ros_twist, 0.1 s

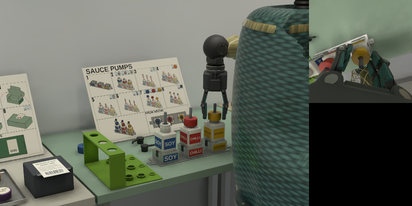R 535 -102 138, 0 0 -100, -61 -79 0, 53. Camera -858 918 660, 84 -47 -27, -49 -87 -1

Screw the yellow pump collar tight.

twist: {linear: {x: 0.002, y: -0.004, z: -0.003}, angular: {x: 0.02, y: -0.01, z: 0.10}}
gripper: {position: 0.053}
